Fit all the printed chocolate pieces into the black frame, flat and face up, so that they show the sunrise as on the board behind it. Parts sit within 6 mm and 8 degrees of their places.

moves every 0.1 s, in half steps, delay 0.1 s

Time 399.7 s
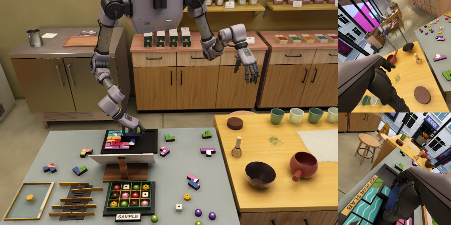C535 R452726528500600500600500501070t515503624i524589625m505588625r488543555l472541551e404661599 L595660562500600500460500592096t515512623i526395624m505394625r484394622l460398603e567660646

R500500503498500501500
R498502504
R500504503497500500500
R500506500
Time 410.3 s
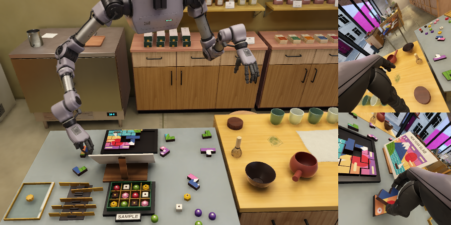C535 R402724500500600500582500443045t515516624i523576625m505577625r488542556l472539551e369637582 L595660562500600500460500592096t515512623i526395624m505394625r484394622l460398603e567660646

R594500547500460500500
R596500547502460499500
R594500547502460499500
R594500547500458500500
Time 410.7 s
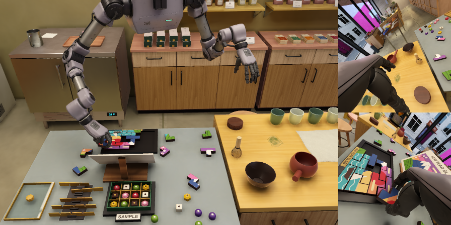C535 R422724510500600500595500469045t515516624i523576625m505577625r488542556l472539551e377645587 L595660562500600500460500592096t515512623i526395624m505394625r484394622l460398603e567660646

R595500548500458500500
R594500547502460499500
R574504537502468499500
R552510526502478499500
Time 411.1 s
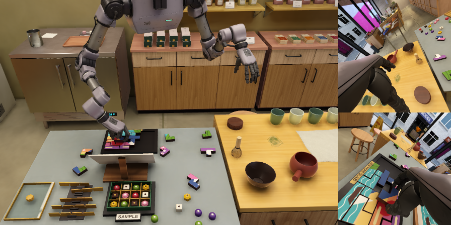C535 R440724519500600500600500496045t515516624i523576625m505577625r488542556l472539551e390655591 L595659562500600500460500592096t515512623i526395624m505394625r484394622l460398603e567660646

R525510513500488500500
R511506504500496500500
hold
hold
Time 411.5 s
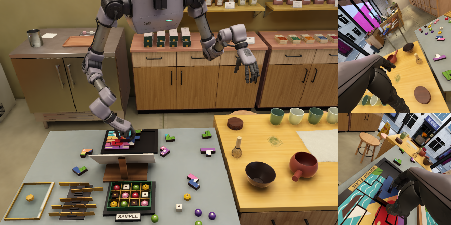C535 R443725521500600500600500501045t515516624i523576625m505577625r488542556l472539551e395658592 L595660562500600500460500592096t515512623i526395624m505394625r484394622l460398603e567660646

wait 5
R498502501
R497504502500502500500
hold
R500504500
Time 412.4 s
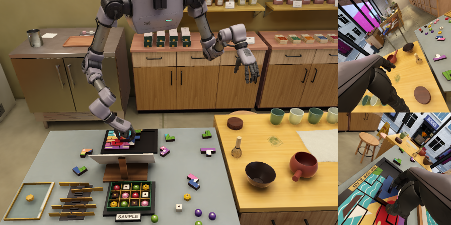C535 R443726521500600500600500500045t515516624i523576625m505577625r488542556l472539551e394657592 L595660562500600500460500592096t515512623i526395624m505394625r484394622l460398603e567660646

R502504499
R500504500
R500504500t502510499i500495500r500501500l500501500
R500504500
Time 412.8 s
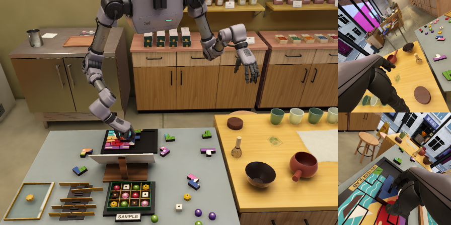C535 R443727521500600500600500500045t515516624i523576625m505577625r488542556l472539551e395658592 L595660562500600500460500592096t515512623i526395624m505394625r484394622l460398603e567660646

R500504500
hold
R500502500
hold
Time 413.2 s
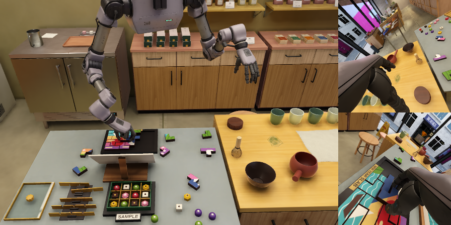C535 R443728521500600500600500500045t516517625i523577626m505577625r488543556l472540551e395658592 L595660562500600500460500592096t515512623i526395624m505394625r484394622l460398603e567660646

hold
hold
Rt500508499i500496499m500496499
Rt500503500i500498500m500499500
Rt500499500i500501500m500501500
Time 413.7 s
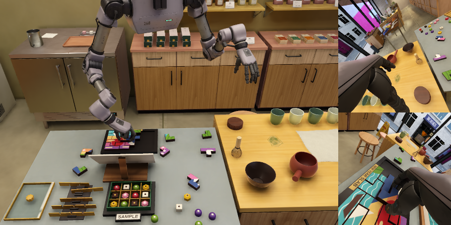C535 R443728521500600500600500500045t516516625i523577625m505577625r488543556l472540551e395658592 L595660562500600500460500592096t515512623i526395624m505394625r484394622l460398603e567660646

hold
Rt500499500i500501500m500501500
Ri500501500m500501500
Rt500498500i500503500m500503500
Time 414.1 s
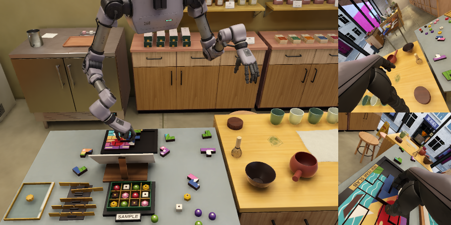C535 R443728521500600500600500500049t515514625i523578626m505578625r488543556l472540551e395658592 L595660562500600500460500592096t515512623i526395624m505394625r484394622l460398603e567660646

Rt500498500r500499502l500499502
Rr500498506l500499504
Rr500497507l500499504
Rr500499506l500499505
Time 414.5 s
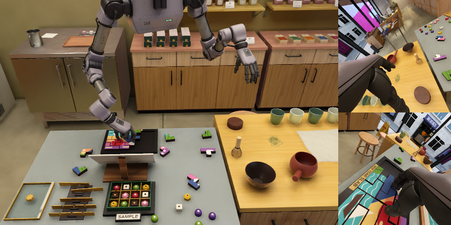C535 R443728521500600500600500500053t515513625i524581626m505581625r488541560l473539554e395658592 L595660562500600500460500592096t515512623i526395624m505394625r484394622l460398603e567660646

Rr500500504l500499504
Rl500499503
hold
hold
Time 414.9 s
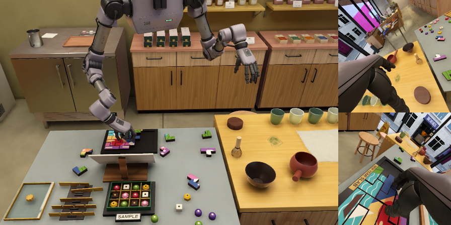C535 R443728521500600500600500500053t515513625i524581626m505581625r489541565l473538559e395658592 L595660562500600500460500592096t515512623i526395624m505394625r484394622l460398603e567660646

R500494500t500499500i500501500m500501500
R499490498500502500500
R494486489500512500500
R489486483500520500500
R491490484500516500500
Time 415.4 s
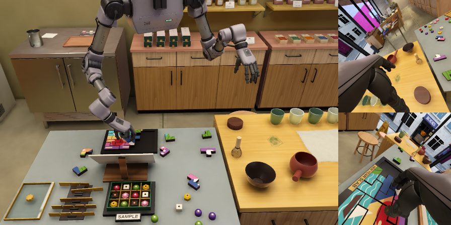C535 R442726520500600500600500495055t515512625i524582626m505582625r489541565l473538559e393657592 L595660562500600500460500592096t515512623i526395624m505394625r484394622l460398603e567660646

hold
hold
Rl500500501
B500501501
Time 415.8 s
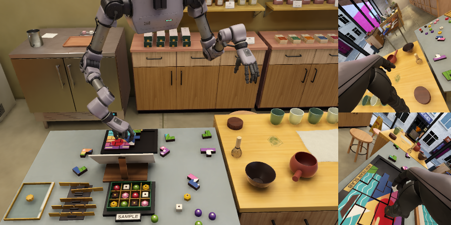C535 R441725519500600500600500490055t515512625i524582626m505582625r489541565l473538559e392656592 L595660562500600500460500592096t515512623i526395624m505394625r484394622l460398603e567660646

B498501507
B495503520
B491505535
B488507549
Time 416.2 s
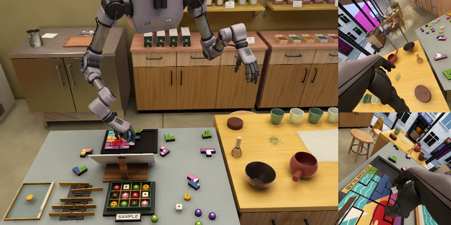C535 R445725518500600500600500494055t515512625i524582626m505582625r489541565l473538560e395656590 L597660568500600500457500590096t515512623i526395624m505394625r484394622l460398603e566660653

B485508560
B482509569
B480509576
B480510579
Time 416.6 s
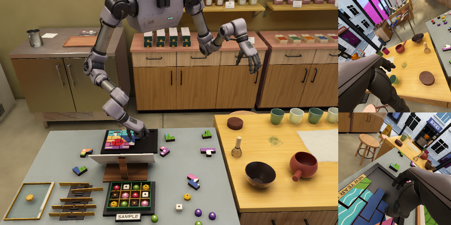C535 R465725521500600500599500512055t515512625i524582626m505582625r489541565l473538560e403656582 L606659596500600500442500581096t515512623i526395624m505394625r484394622l460398603e560660676

B480510578
B481509574
B483508568
B485508559
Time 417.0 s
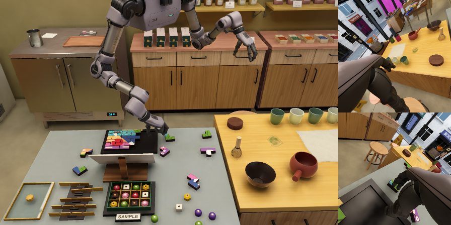C535 R489725530500600500594500533055t515512625i524582626m505582625r489541565l473538560e415656576 L610659634500600500426500567096t515512623i526395624m505394625r484394622l460398603e548660701

B488506546
B491505534
B496502519
hold
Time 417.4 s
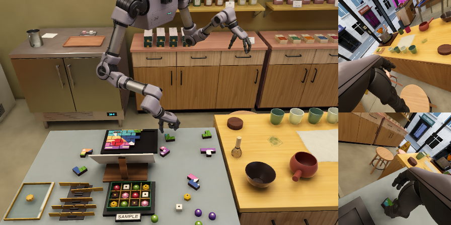C535 R501725537500600500590500544055t515512625i524582626m505582625r489541565l473538560e421656573 L608660655500600500418500557096t515512623i526395624m505394625r484394622l460398603e540660712

hold
hold
hold
hold
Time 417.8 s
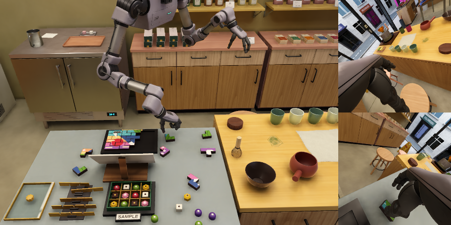C535 R501725537500600500590500544055t515512625i524582626m505582625r489541565l473538560e421656573 L609660655500600500418500557096t515512623i526395624m505394625r484394622l460398603e540660711

hold
R500500490500508500500
R500500480500520500500
R500500467500532500500
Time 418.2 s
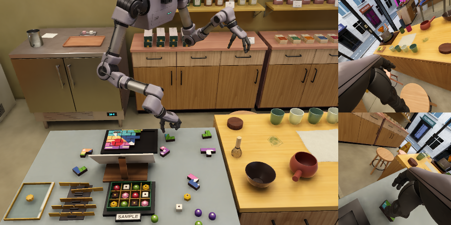C535 R501725535500600500591500541055t515512625i524582626m505582625r489541565l473538560e420656573 L609660655500600500418500557096t515512623i526395624m505394625r484394622l460398603e540660711

R501502462500538500500
R501510464500534500500
R501516474500524500500
R500512487
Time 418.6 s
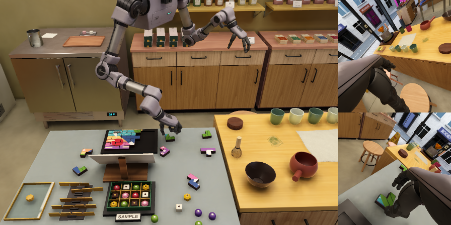C535 R501726528500600500598500519055t515512625i524582626m505582625r489541565l473538560e420656572 L609660655500600500418500557096t515512623i526395624m505394625r484394622l460398603e540660711

hold
R500500500
hold
hold
R501506502
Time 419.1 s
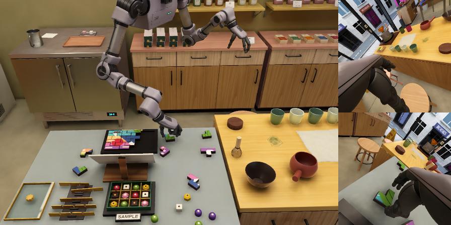C535 R501727527500600500599500516055t515512625i524582626m505582625r489541565l473538560e420656572 L609660655500600500418500557096t515512623i526395624m505394625r484394622l460398603e540660711

R501514502
R503520500
R503522500
R500518500
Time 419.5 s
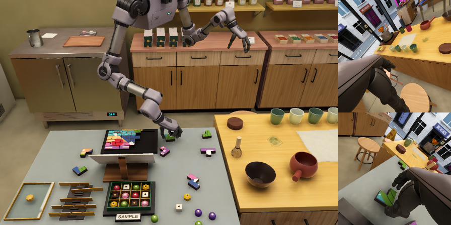C535 R502731528500600500599500516055t515512625i524582626m505582625r489541565l473538560e422657573 L609660655500600500418500557096t515512623i526395624m505394625r484394622l460398603e540660711

R498512501
R500508500
hold
R500500500
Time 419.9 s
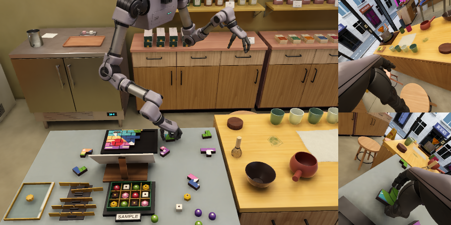C535 R502732528500600500599500516055t515512625i524582626m505582625r489541565l473538560e423658574 L609660655500600500418500557096t515512623i526395624m505394625r484394622l460398603e540660711

hold
Rt500502500i500498500m500498500
Rt500505500i500495500m500495500
hold
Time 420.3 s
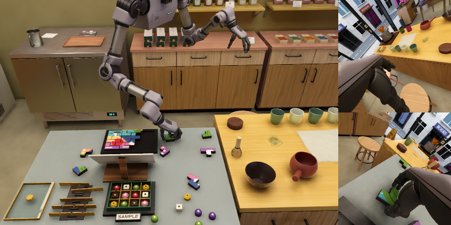C535 R502732528500600500599500516051t515514625i523580626m505580625r489541565l473538560e423658574 L609660655500600500418500557096t515512623i526395624m505394625r484394622l460398603e540660711

Rt500504500i500495500m500495500
Rt500499500i499495500m500499500
Rt500504500i500498500m500499500l500500499
Rt500509498i500498499m500498499r500500498l500500497
Rt501512498i500498499m500496499r500500497
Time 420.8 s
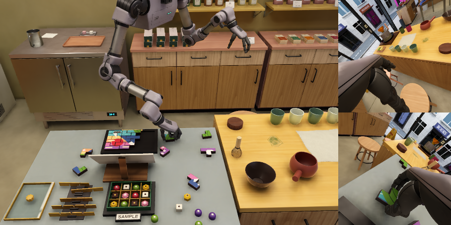C535 R502732528500600500599500516047t515515625i523576626m505577625r489541565l473538559e423657574 L609660655500600500418500557096t515512623i526395624m505394625r484394622l460398603e540660711

Ri500495499m500495499r500500497l500500497
R500494500i499494499m500494499r500500497
R500486500r500500497l500500498
R500474500l500500498
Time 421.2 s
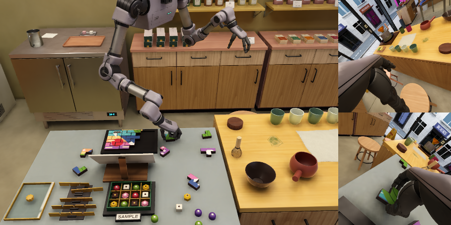C535 R502732528500600500599500516045t515517624i523577625m505577625r489541561l473538556e422657574 L609660655500600500418500557096t515512623i526395624m505394625r484394622l460398603e540660711

R500466500r500501497l500500498
R500470500
R500480500500498500500r500501497l500501498
R500490500500486500500
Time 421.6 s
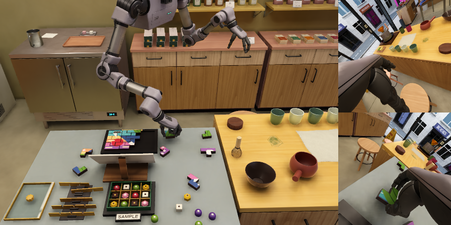C535 R502726528500600500599500516045t515516624i523577625m505577625r488542558l473538553e420656572 L609660655500600500418500557096t515512623i526395624m505394625r484394622l460398603e540660711

R500496500500466500500
R500498497500436500500r500501499l500501499
R500500497500414500500
R503498498500410500500
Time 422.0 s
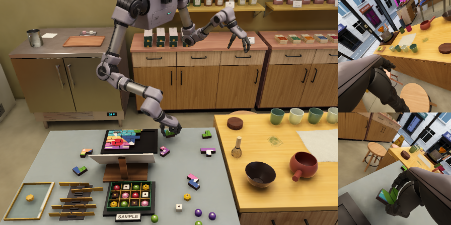C535 R501725528500600500589500546045t515516624i523577625m505577625r488543556l472539552e426655565 L609660655500600501418500557096t515512623i526395624m505394625r484394622l460398603e540660711

R498498501501422502500
R483496508501436502500
R461492512501450502500
R435494517501458502500
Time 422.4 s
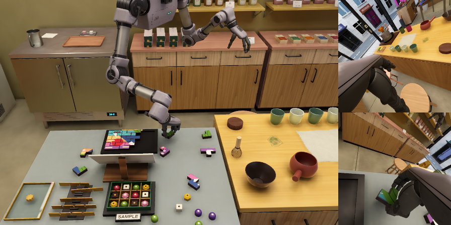C535 R500724528500600499554500584045t515516624i523577625m505576625r488543556l472540551e435656562 L609659655500600500418500557096t515512623i526395624m505394625r484394622l460398603e540660711

R414498523501458502500
R408500525500458500500
R405500524500458500500
R408500525501460502500
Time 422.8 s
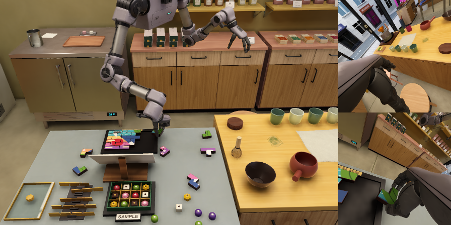C535 R483724533500600499527501596045t515516624i523577625m505576625r488543556l472540551e422652562 L609660655500600500418500557096t515512623i526395624m505394625r484394622l460398603e540660712

R414502523501462502500
R432508519500470500500
R453512514500478500500
R478510507
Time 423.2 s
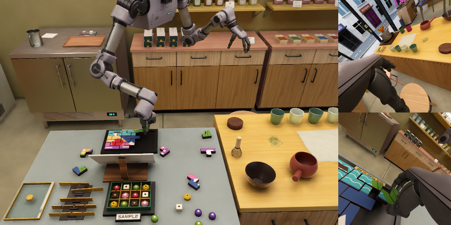C535 R467725537501600499503501600045t515516624i523577625m505576625r488543556l472540551e414649563 L609660655500600500418500557096t515512623i526395624m505394625r484394622l460398603e540660712

hold
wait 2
R500500500
hold
hold
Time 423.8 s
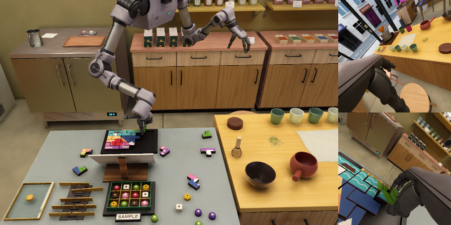C535 R465726537500600500500500600045t515516624i523577625m505576625r488543556l472540551e414649564 L609660655500600500418500557096t515512623i526395624m505394625r484394622l460398603e540660711

hold
hold
R499500498
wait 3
R500500500501498502500
R500500500502498506500
R502502499502498506500
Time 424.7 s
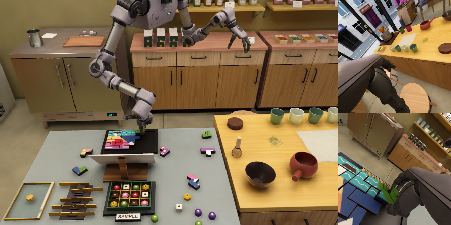C535 R464726537499600500499500600045t515516624i523577625m505576625r488543556l472540551e415650564 L609660655500600500418500557096t515512623i526395624m505394625r484394622l460398603e540660711

R500504500
R499504498
R500504500
R500504500
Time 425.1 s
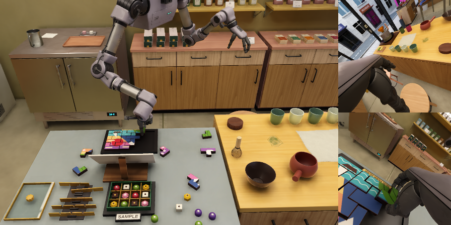C535 R464726537497600501499499600045t515516624i523577625m505576625r488543556l472540551e416651564 L609660655500600500418500557096t515512623i526395624m505394625r484394622l460398603e540660711

R500504500
R500506500
R500508500
R498510501500498500500
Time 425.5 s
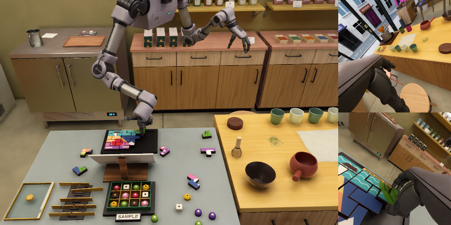C535 R464728537497600501499499600045t515516624i523577625m505576625r488543556l472540551e417651565 L609660655500600500418500557096t515512623i526395624m505394625r484394622l460398603e540660711

R497512500
R498510501
R500506500
hold
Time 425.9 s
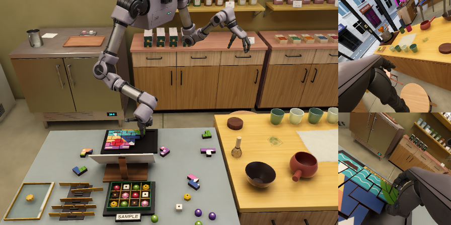C535 R464730537497600501498499600045t515516624i523577625m505576625r488543556l472540551e418652565 L609660655500600500418500557096t515512623i526395624m505394625r484394622l460398603e540660711

hold
hold
R498502501t500505500i500497500m500497499
Rt500501500i500499500m500499500
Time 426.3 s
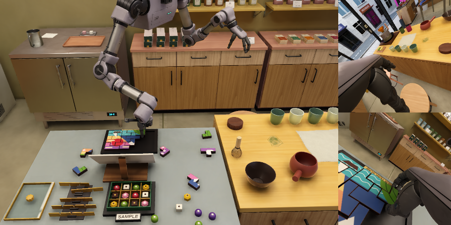C535 R464730537497600501498499600046t515516624i523577625m505577625r488543556l472540551e418652565 L609660655500600500418500557096t515512623i526395624m505394625r484394622l460398603e540660711

R500502500t500499500i500501500m500501500
hold
Ri500501500m500501500
Rt500499500i500502500m500502500
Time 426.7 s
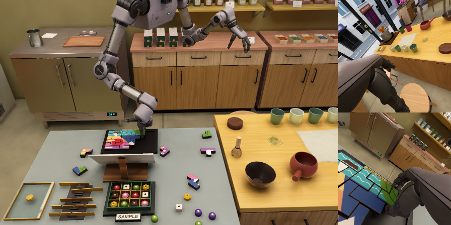C535 R464730537497600501498499600048t515514624i523578625m505578625r488543556l472540551e419652566 L609660655500600500418500557096t515512623i526395624m505394625r484394622l460398603e540660711

Rt500498500i500502500m500502500
Rm500502500
Ri500501500r500498504l500499503
Ri500501500m500501500r500499505l500499504
R500498500t500499500i500502500m500502500r500500506l500499505
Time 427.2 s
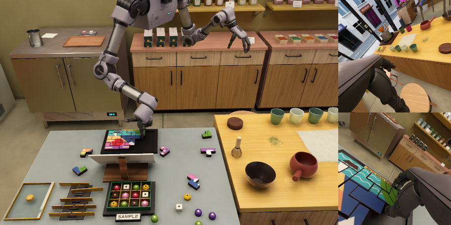C535 R464730537497600501498499600052t515513624i523580625m505580625r488541558l473539553e419652566 L609660655500600500418500557096t515512623i526395624m505394625r484394622l460398603e540660711

R500490500500500497500r500499506l500499505
R500480497498500494500
R512474483499510496500r500499503
R528476464499524498500l500500501
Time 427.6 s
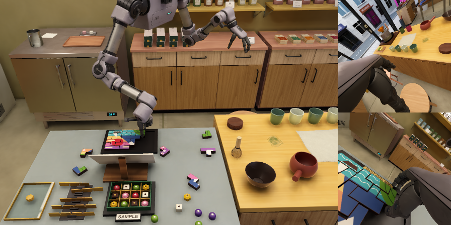C535 R464727537500600500498500600055t515512624i524582625m505582625r489540565l473538559e416650563 L609660655500600500418500557096t515512623i526395624m505394625r484394622l460398603e540660711

R553484437500540500500
R563494421500548500500
R573500411499554498500
R573500411499556498500
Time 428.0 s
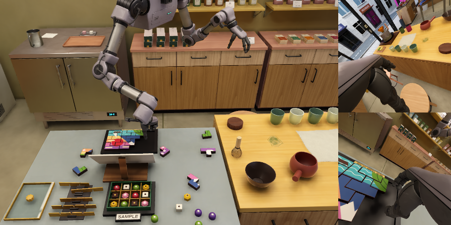C535 R475725524500600500527500596055t515512624i524582625m505582625r489540566l473538559e425649555 L609660655500600500418500557096t515512623i526395624m505394625r484394622l460398603e540660711

R572500413500556500500
R570500414500556500500
R556508435497542500500
R536516458497528500500
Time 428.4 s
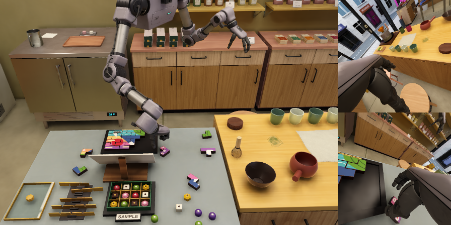C535 R490725506500600501562499579055t515512624i524582625m505582625r489540566l473538559e439649547 L609660655500600500418500557096t515512623i526395624m505394625r484394622l460398603e540660711

R517514482498514501500
R507506492
hold
hold
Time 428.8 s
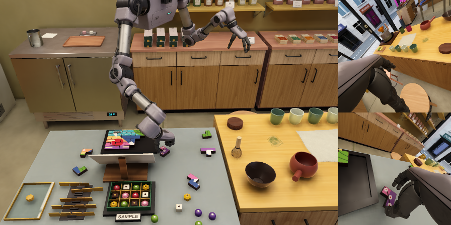C535 R493727502499600500569500573055t515512624i524582625m505582625r489540566l473538559e443649547 L609660655500600500418500557096t515512623i526395624m505394625r484394622l460398603e540660711

hold
R500506500
R500514500
R503520500
